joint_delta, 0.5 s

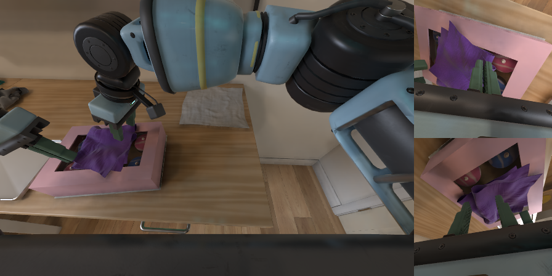R joints 136 -10 -93 75 107 -66 6, 446 216 130, 3 38 -93, -98 20 5, 44. L joints 119 87 -77 124 115 -85 43, 375 339 109, 0 -40 -92, -7 91 -40, 4. Torso joints 367. Base. Head 0 52. Camera 203 0 401, 62 0 -79, 0 -100 0

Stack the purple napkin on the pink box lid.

R456483504492441485474500 L495502496501495507496503 B500500500 E500500
